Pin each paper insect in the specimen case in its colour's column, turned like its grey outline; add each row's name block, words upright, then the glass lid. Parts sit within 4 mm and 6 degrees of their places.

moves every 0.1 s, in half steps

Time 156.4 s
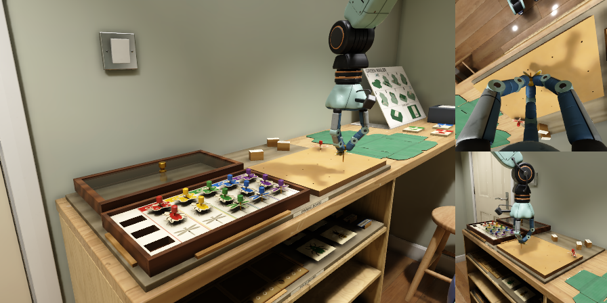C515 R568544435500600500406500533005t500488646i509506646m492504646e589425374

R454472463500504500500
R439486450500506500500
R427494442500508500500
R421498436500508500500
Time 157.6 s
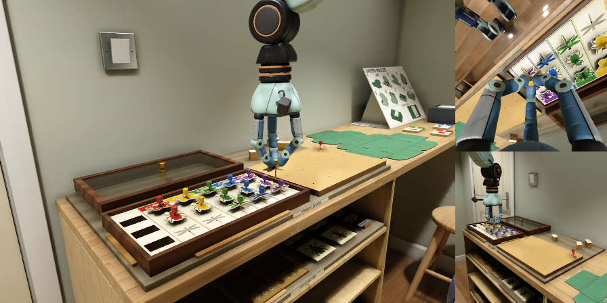C515 R519541395501600500413501549005t500488646i510505646m492504646e580424363

R421500436499508501500
R421502436499508501500
R420502438499508501500
R423502441499508501500
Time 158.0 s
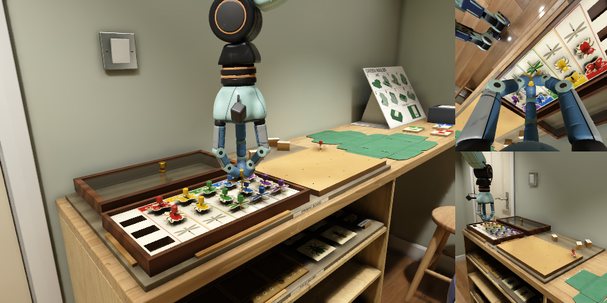C515 R502541381501600500416501554005t500488646i510505646m492504646e570427361

R436510450500506500500
R450520459500504500500
R469524474
R484526488500502503500
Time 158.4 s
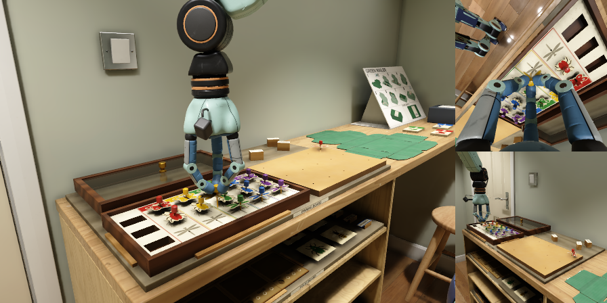C515 R492546373501600500418501557005t500488646i510505646m492504646e561431360

R493518495
R499510499499500501500t500514492m516491490
hold
hold
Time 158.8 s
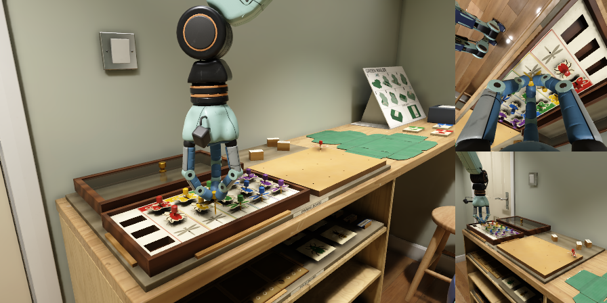C515 R492548373500600500418500557005t500489646i510505646m492504646e560432360

hold
R503506500500498503500
R503510500
R503512500500500503500
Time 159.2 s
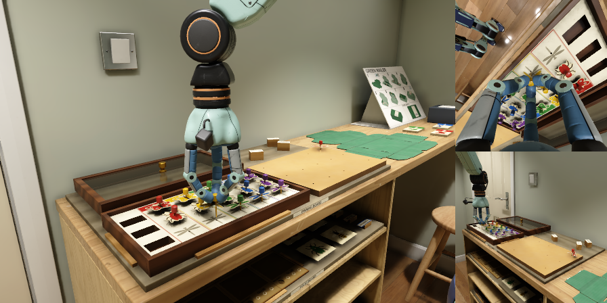C515 R492549373499600500417499556005t500489646i510506646m492504646e560432361

R501512501
R500510500
R500508500
hold
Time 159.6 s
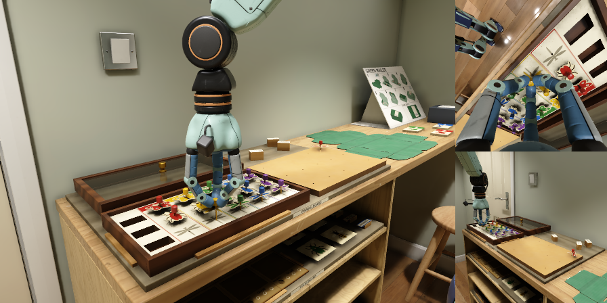C515 R492551373498600500417499556005t500489646i510506646m492504646e559433361

hold
hold
R500506500
R499512501501500501500
R499514501
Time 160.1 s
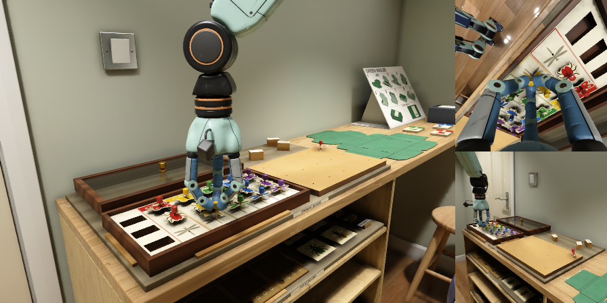C515 R492553373498600500417498556005t500489646i510506646m492504646e559433361

R500510500
R500504500
Rt500511494i488491492m512493492
Rt500504498i496497498m504498498
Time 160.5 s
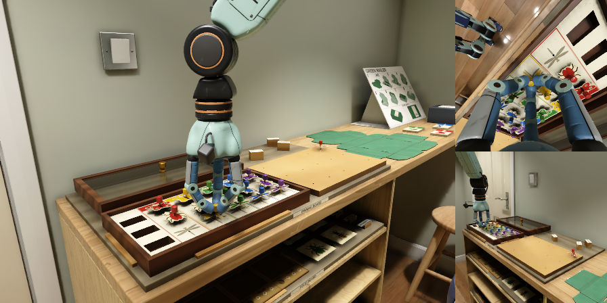C515 R492554373498600500417498556006t500488646i510506646m492504646e558434361

Rt500499500i501500500m499501500
Rt500497500i502502500m497502500
Rt500497500i502501500
R500502500
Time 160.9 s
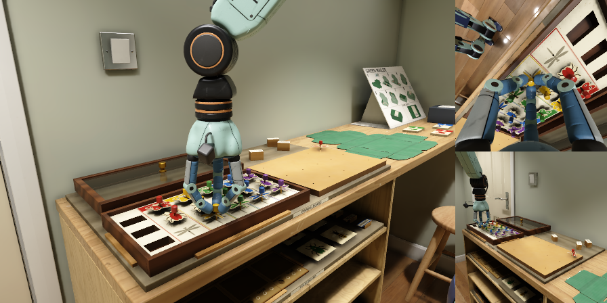C515 R492554373498600500417498556012t500485646i512507646m489506646e558434361

Rm497502500
Ri501501500m497502500
Ri501501500
Rt500499500i501501500
Rm499501500
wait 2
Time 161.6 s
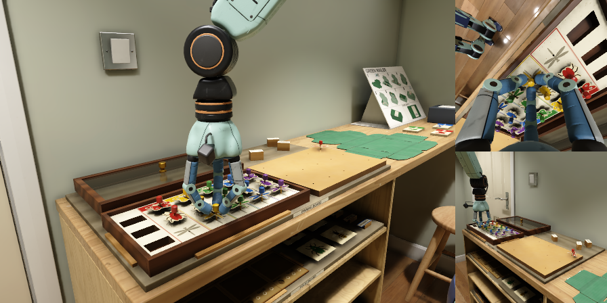C515 R492554373498600500417498556016t500484646i514508646m486508646e558434361

R500490500
R500480500t500495500i504502500m496502500
R504472504
R511470515500502500500
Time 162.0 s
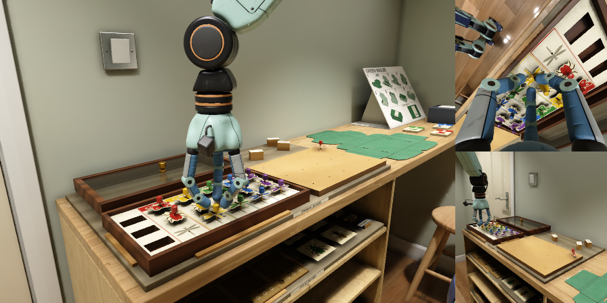C515 R492551373498600500417498556021t500481646i515509646m484509646e560432361

R521476532500506500500
R533486549500510500500
R545496565501514499500
R554500578500516497500
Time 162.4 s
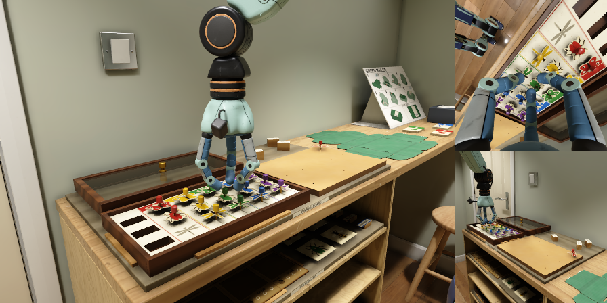C515 R499547383498600501422498562026t500479646i518510646m482510646e566430363

R558500585499518499500
R559500587500518500500
R560502585501518499500
R560502585501520499500
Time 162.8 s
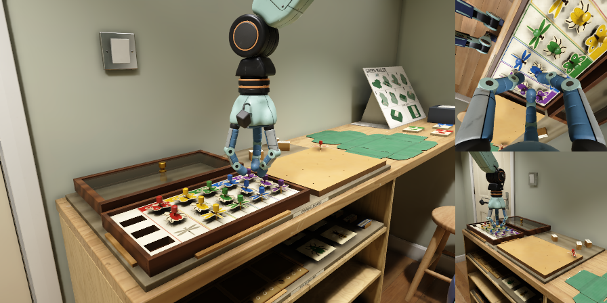C515 R511547400498600500429499571026t500479646i518510646m482510646e571429368

R559500587501518499500
R560500588501518499500
R559502587501518499500
R558502585501518499500
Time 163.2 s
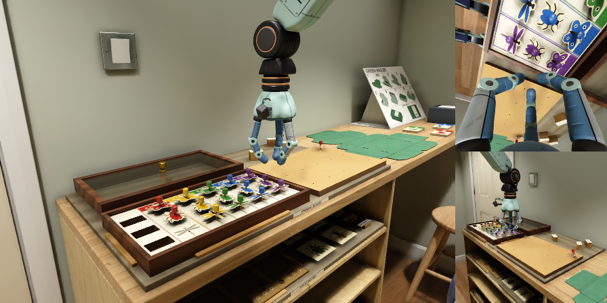C515 R525547422498600500441499581026t500479646i518510646m482510646e574430374

R558500585500518497500
R560500585500518497500
R560502585501518499500
R559502587501520499500
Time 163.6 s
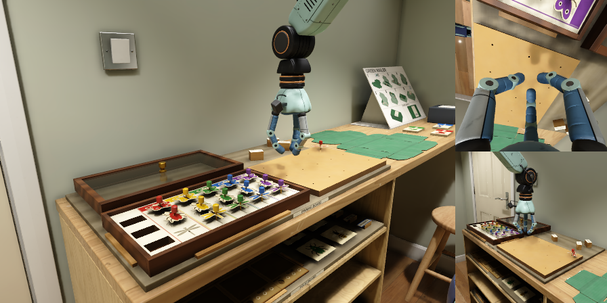C515 R538547441499600500453500588026t500479646i518510646m482510646e577432382

R559502587501520499500
R557500588501518499500
R558500585501518499500
R559502587500518500500
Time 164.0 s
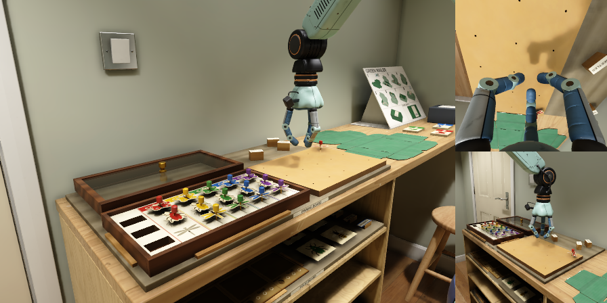C515 R550547458500600500465500594026t500479646i518510646m482510646e579438392

R559502587500518500500
R559502584501518499500
R556502581501518499500
R550500574501516499500
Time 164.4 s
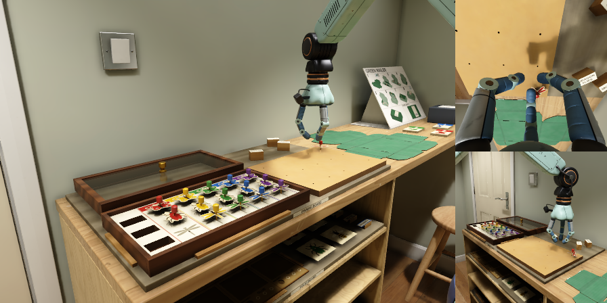C515 R563548476500600500478500598026t500479646i518510646m482510646e583445404

R538500557501512499500
R528502540501508499500
R516502524
R507500510500502500500
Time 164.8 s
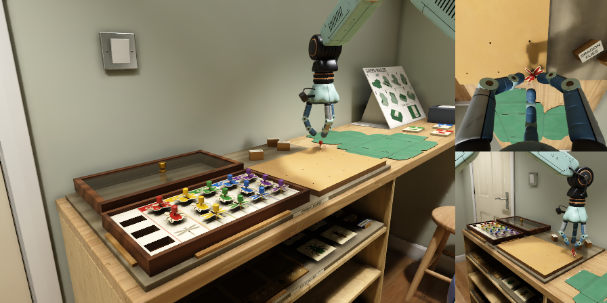C515 R571548488500600500486500599026t500479646i518510646m482510646e585451410

R503500503
hold
hold
R499506499
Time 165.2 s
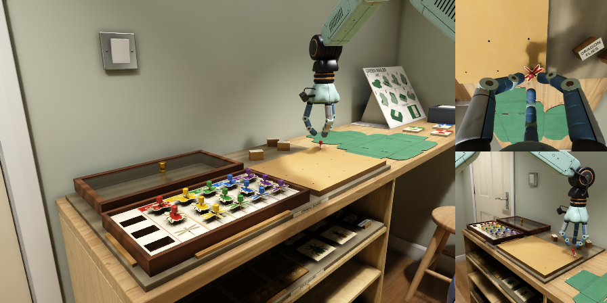C515 R571548489500600500487500599026t500479646i518510646m482510646e586451410

R499516499
R501524499
R501526499
R500522500
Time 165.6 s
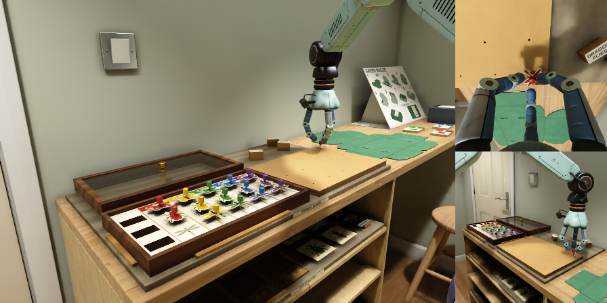C515 R571553488500600500487500599026t500479646i518510646m482510646e585453411

R500518500
R500510500
hold
hold
Rt500504500i496498500m504498500
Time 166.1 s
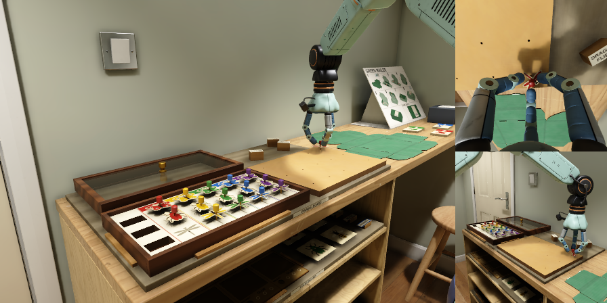C515 R571555488500600500487500599025t500479646i518510646m482510646e585453412

hold
Ri496498500m504498500
Rt500504500i496498500m504498500
Ri496498500m504498500
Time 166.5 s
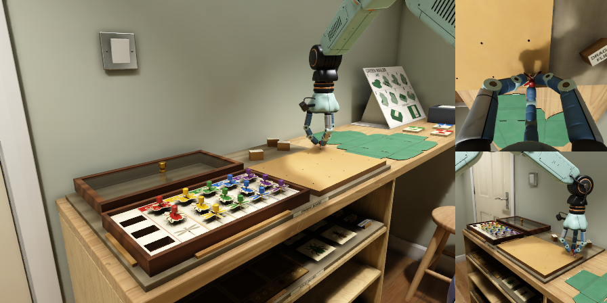C515 R571555488500600500487500599016t500483646i513508646m486508646e585453412

Rt500504500i496498500m504498500
Rt500504501i496497500m504497500
Rt500504501i496497500m504497500
Rt500500499i499499499m501499499
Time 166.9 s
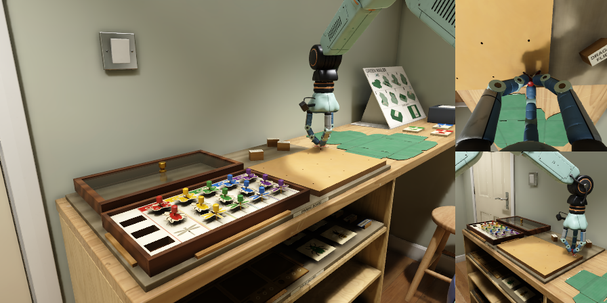C515 R571554488500600500487500599008t500487648i510506647m490506647e585453412

Rt500505496i492495495m508495495
Rt500511493i485492490m515491490
Rt500515492i482490488m518490488
hold
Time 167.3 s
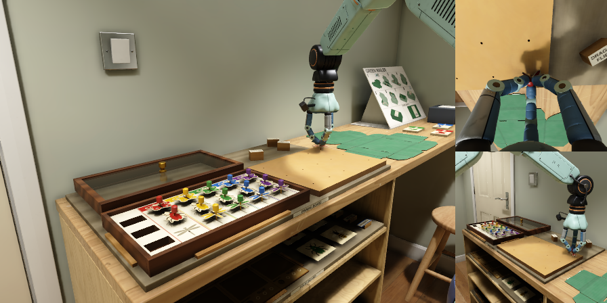C515 R571555488500600500487500599005t500488645i509505646m491505646e585453412

hold
R500490500t500513493
R500480500
R499466499
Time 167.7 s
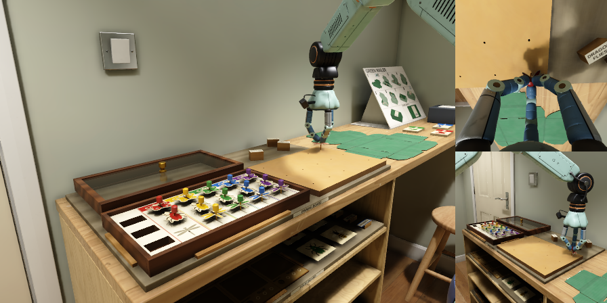C515 R571552488500600500487500599005t500488645i509505646m491505646e585453411

R495454494
R485452481500498500500
R475458466500494500500
R463472447500490500500
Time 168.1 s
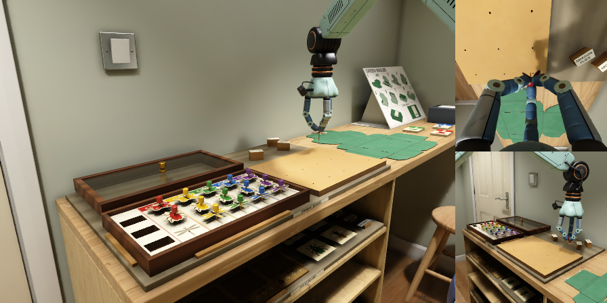C515 R567542483500600500484500599005t500488645i509505646m491505646e585447406

R449486431500486500500
R442496420500484500500
R438498416500484500500
R438498413500484500500
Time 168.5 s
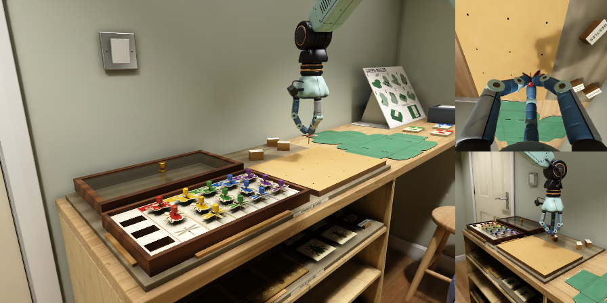C515 R554541465500600501472499596005t500488645i509505646m491505646e581438394

R438500413497482500500
R438500416497482500500
R437500414499484501500
R437500412499484501500m516489489
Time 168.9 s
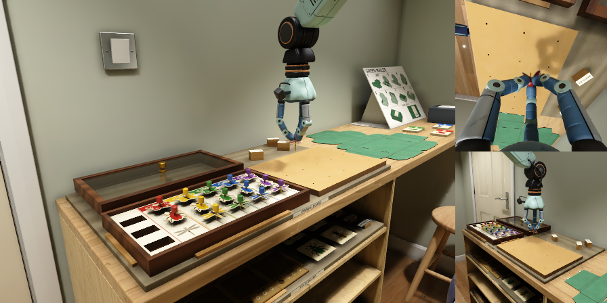C515 R542541448500600501461500592005t500488645i509505646m491506646e578433384

R438500413499482501500
R438500416500482500500
R437500414500484500500
R437500414499484501500
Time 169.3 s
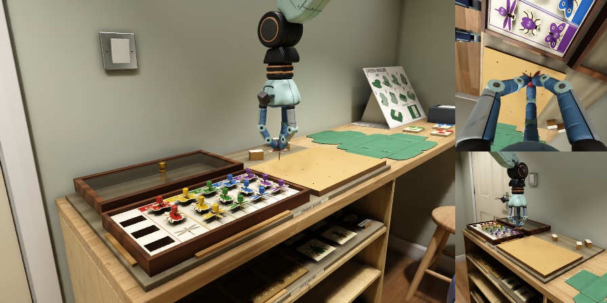C515 R527541427500600501448499586005t500488645i509505646m491505646e576429375

R438500413497482500500
R438500413497482500500
R438500416499484501500
R437500414499484501500
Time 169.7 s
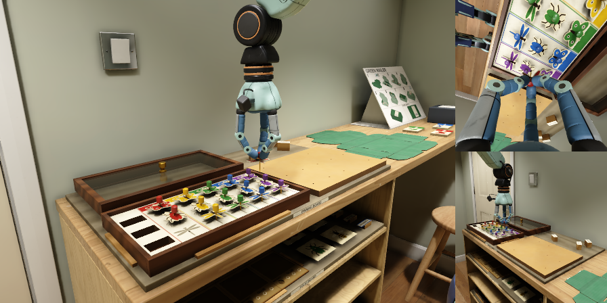C515 R515541410501600501439500579005t500488645i508505646m491505646e573428369

R437500414499482501500
R438500416499482501500
R437502414499484501500
R437502414499484501500
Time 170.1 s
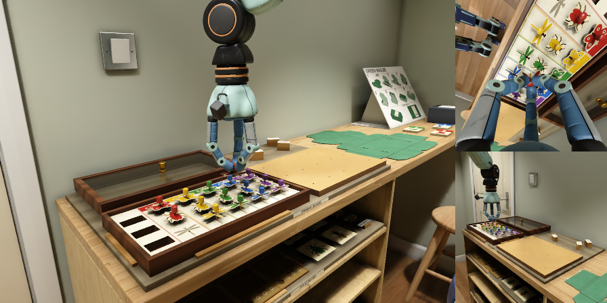C515 R499541388500600501428500570005t500488645i509505646m491505646e568429364

R437500414499482501500
R438500416500482500500
R442502420500484500500
R449510431499488501500
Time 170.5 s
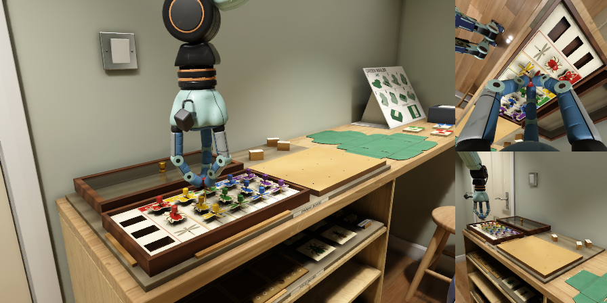C515 R488542372501600501421500561005t500488645i508505646m491505646e560432360

R459518445499490501500
R475524466499494501500
R487524482499496501500
R495518491
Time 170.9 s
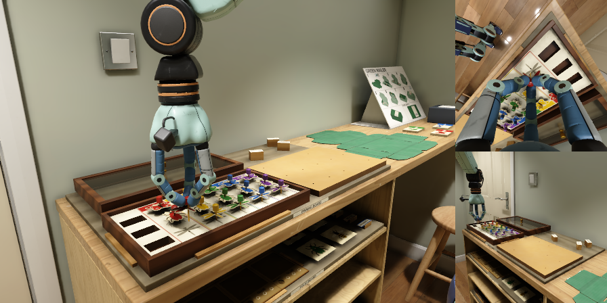C515 R481546364500600501417500556005t500488645i508505646m491505646e554435357

R500512497
hold
hold
hold
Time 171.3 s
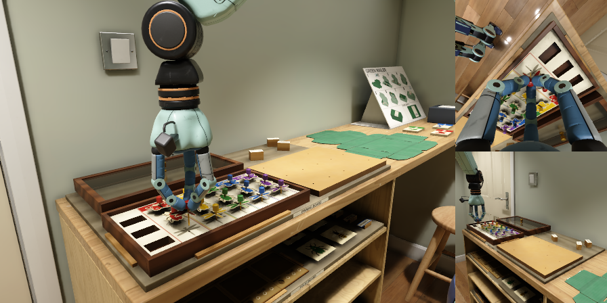C515 R481548363500600500417500556005t500488645i508505646m491505646e553436357

R499506501501508499500
R497510500500514497500
R499512499
R500512500
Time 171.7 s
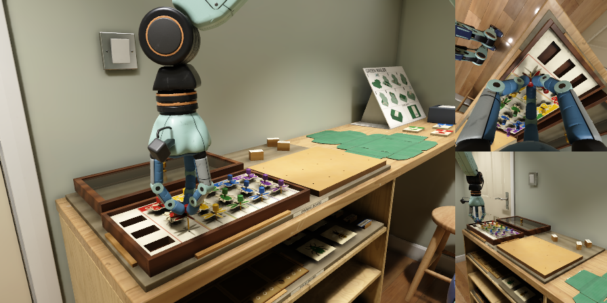C515 R481550363501600500421501561005t500488645i508505646m491505646e552437357

R501510501
R500508500
hold
hold
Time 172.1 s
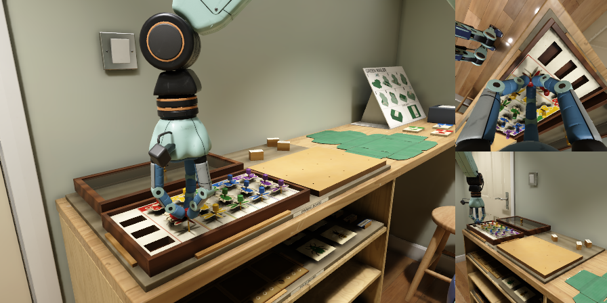C515 R481551363501600500421501561005t500488645i508505646m491505646e551438358

hold
R500506500503500500500
R499512501
R500514500
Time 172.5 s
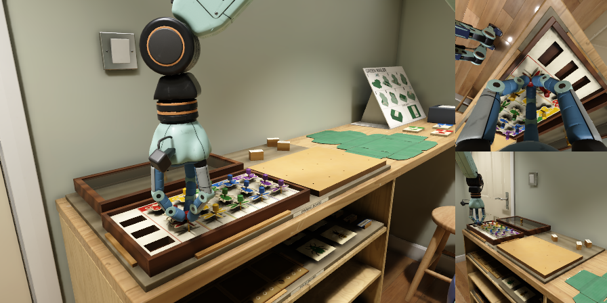C515 R481553363501600502421500561005t500488645i508505646m491505646e550438357

R500510500
R500506500
Rt500510495i487492492m512491492
Rt500503499i496497498m504497498
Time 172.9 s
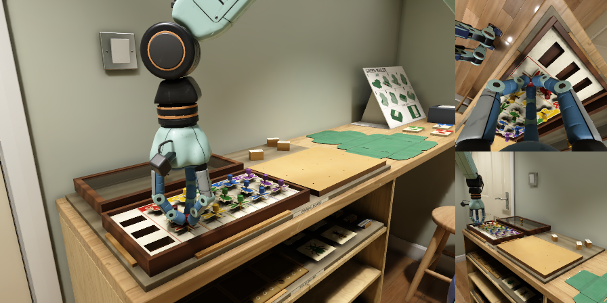C515 R481554363501600501421500561006t500488646i509505646m491505646e549439357

Rt500499500i501501500m499501500
Rt500497500i503502500m497502500
hold
hold
Ri502501500m498501500
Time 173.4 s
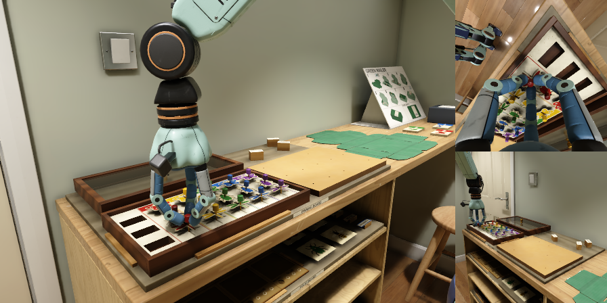C515 R481554363501600501421500561013t500485646i512507646m488507646e549439357

Ri502501500
Rt500499501m498501501
Ri502501501
hold
R500498500
R500490500
R500480503t500495500i505503500m495503500
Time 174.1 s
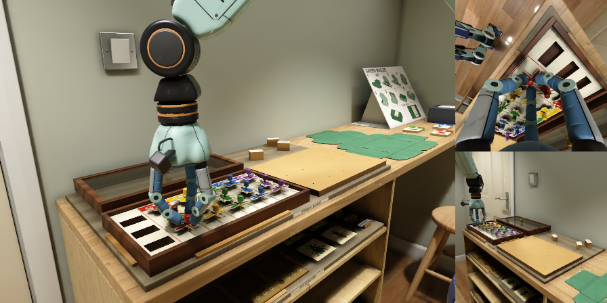C515 R481552363501600502421500561017t500484647i514508647m486508647e550438357

R501468504t500488500i510506500m490506500
R505460509500498500500
R513468526501492501500
R521480548503486500500
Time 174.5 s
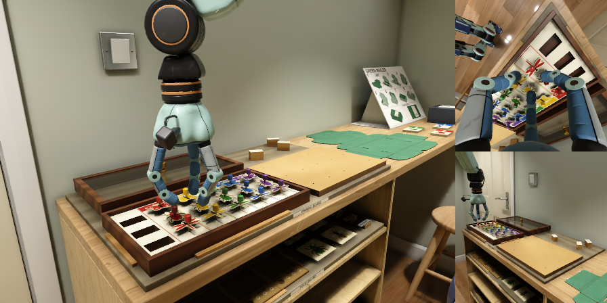C515 R482546366500600502419499559038t500472647i523513647m477513647e554435358

R530490570506480500500
R535496584506476500500
R542500594506472500500
R543500599507470502500
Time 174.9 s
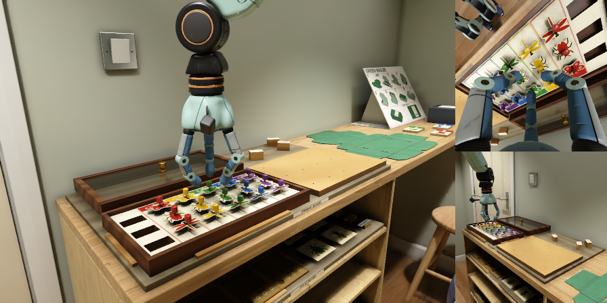C515 R491544387499600506409496541040t500472647i524514647m476514647e560433363

R543500596508470503500
R543500596508470503500
R544500597507470502500
R544502600507468502500
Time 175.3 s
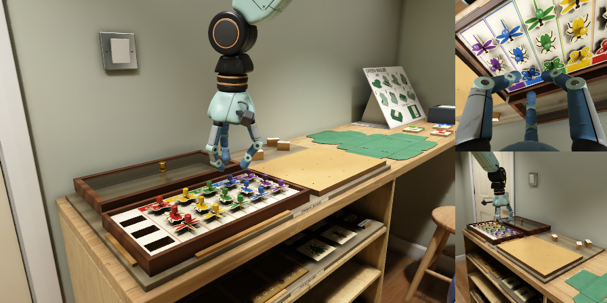C515 R500545409494599510402493519040t500472647i524514647m476514647e566431368

R543500599508468503500
R543500599508470503500
R544500597507470505500
R544500597507470505500
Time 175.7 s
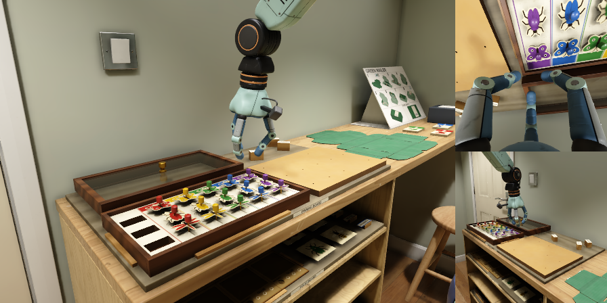C515 R509545428489599513401489498040t500472647i524514647m476514647e570432375

R544500597507470505500
R544500600507468505500
R544500600505468506500
R544502600505470506500
